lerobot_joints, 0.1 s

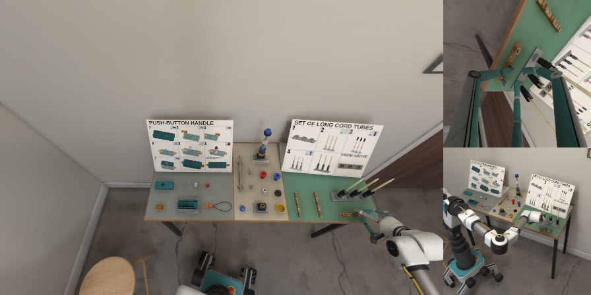R joints 108 96 -112 116 81 -47 5, 568 -512 72, 53 16 -83, 80 24 55, 26, tips 0 -20 200, 17 10 200, -17 9 200. Torso joints 261. Base. Camera 142 11 1012, 51 17 -84, 32 -95 -1
{"j1.pos": 108.0, "j2.pos": 95.6, "j3.pos": -112.2, "j4.pos": 115.9, "j5.pos": 80.9, "j6.pos": -47.1, "j7.pos": 5.4, "grip.pos": 15, "thumb_x.pos": 0.0, "thumb_y.pos": -19.6, "thumb_z.pos": 199.6, "index_x.pos": 17.0, "index_y.pos": 9.6, "index_z.pos": 199.5, "middle_x.pos": -16.9, "middle_y.pos": 9.4, "middle_z.pos": 199.8, "t1.pos": 261.4, "forward.pos": 0.0, "left.pos": 0.0, "turn_left.pos": 0.0}

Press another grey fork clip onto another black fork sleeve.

{"j1.pos": 110.6, "j2.pos": 97.0, "j3.pos": -115.4, "j4.pos": 115.4, "j5.pos": 81.5, "j6.pos": -46.2, "j7.pos": 3.0, "grip.pos": 15, "thumb_x.pos": 0.0, "thumb_y.pos": -19.2, "thumb_z.pos": 199.5, "index_x.pos": 16.6, "index_y.pos": 9.2, "index_z.pos": 199.6, "middle_x.pos": -16.3, "middle_y.pos": 9.2, "middle_z.pos": 199.6, "t1.pos": 261.4, "forward.pos": 0.0, "left.pos": 0.0, "turn_left.pos": 0.0}
